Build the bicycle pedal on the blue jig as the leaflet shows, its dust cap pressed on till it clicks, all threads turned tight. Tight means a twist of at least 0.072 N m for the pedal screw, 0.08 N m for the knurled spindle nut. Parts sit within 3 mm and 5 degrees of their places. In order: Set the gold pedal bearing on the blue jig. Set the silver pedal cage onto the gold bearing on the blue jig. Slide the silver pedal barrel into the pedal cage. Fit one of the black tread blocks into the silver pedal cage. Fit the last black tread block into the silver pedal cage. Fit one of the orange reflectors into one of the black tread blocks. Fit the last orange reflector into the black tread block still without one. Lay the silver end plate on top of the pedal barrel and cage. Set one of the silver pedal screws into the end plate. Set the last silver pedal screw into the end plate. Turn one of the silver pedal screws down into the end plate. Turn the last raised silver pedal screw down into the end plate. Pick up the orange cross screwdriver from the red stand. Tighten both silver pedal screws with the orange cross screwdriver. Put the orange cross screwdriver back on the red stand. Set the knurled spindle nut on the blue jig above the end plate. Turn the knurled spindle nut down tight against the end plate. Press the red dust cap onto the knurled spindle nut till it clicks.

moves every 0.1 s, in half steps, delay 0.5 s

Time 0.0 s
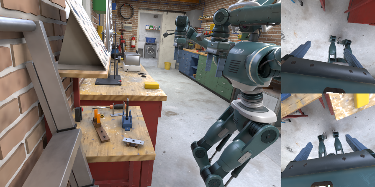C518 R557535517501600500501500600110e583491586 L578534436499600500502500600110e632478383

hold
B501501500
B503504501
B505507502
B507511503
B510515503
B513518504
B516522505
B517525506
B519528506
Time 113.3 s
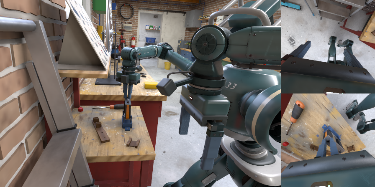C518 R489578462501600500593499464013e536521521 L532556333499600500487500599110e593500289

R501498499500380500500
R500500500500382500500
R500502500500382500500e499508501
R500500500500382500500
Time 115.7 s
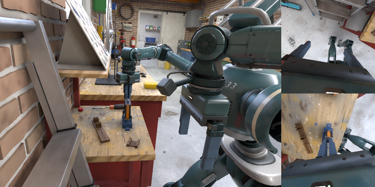C518 R489578463501600500591499543008e535523521 L532556333499600500487500599110e593500289

R500500500500388500500
R500500500500380500500e499506501
R500500500500380500500
R500500500500380500500
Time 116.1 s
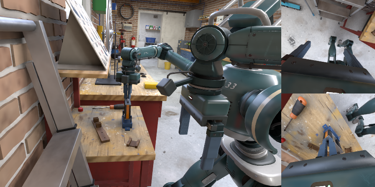C518 R489578463501600500592499461008e536521521 L532556333499600500487500599110e593500289

R500500500500382500500
R500500500500382500500e499506501
R501500499500380500500
R501500499500380500500
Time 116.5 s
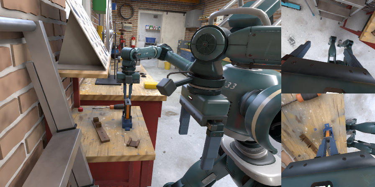C518 R489578463501600500597499525013e535523521 L532556333499600500487500599110e593500289

R500500500500380500500e499508501
R499500501500398500487
R500500500500480500500
R500500500500568500500
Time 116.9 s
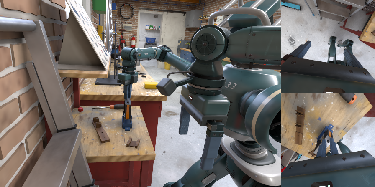C518 R489578463501600500542500591013e535525522 L532556333499600500487500599110e593500289

R500500500501610499500e501490499
R500500500501616499500
R500500500500620500500e503486497
R500500500500618500500
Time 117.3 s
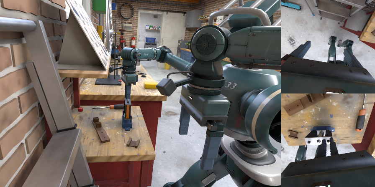C518 R489578462500600500461500592009e534527522 L532556333499600500487500599110e593500289

R500500500500620500500
R500500500500618500500e503488497
R500500500500620500500
R500500500500620500500
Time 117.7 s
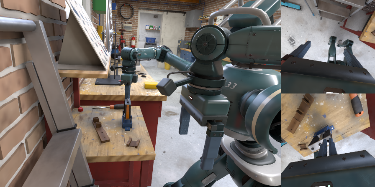C518 R489578462501600500525499597008e534526522 L532556333499600500487500599110e593500289

R500500500500620500500e504488499
R500500500500604500510
R500500500500520500505
R500500500500432500500
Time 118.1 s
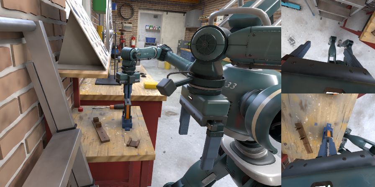C518 R489578463501600500590499543008e535523521 L532556333499600500487500599110e593500289

R500500500500390500500e499506501
R500500500500380500500
R500498500500380500500
R500500500500382500500
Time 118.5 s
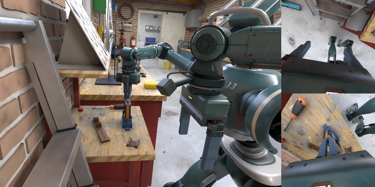C518 R489578463501600500592499461011e536521521 L532556333499600500487500599110e593500289

R500502500500380500500e499506501
R500502500500382500500
R500500500500382500500
R500500500500380500500e499508501
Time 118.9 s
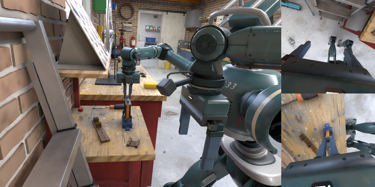C518 R489578462501600500597499525013e535523521 L532556333499600500487500599110e593500289

R500500500500380500500
R500500500500398500487
R500500500500478500500
R500500500500566500500e501490499
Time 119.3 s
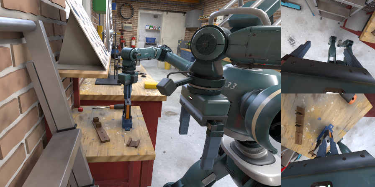C518 R489578463501600500542500591013e535525522 L532556333499600500487500599110e593500289

R500500500500612500500
R500500500500620500500
R500500500500620500500e503490497
R500500500500618500500
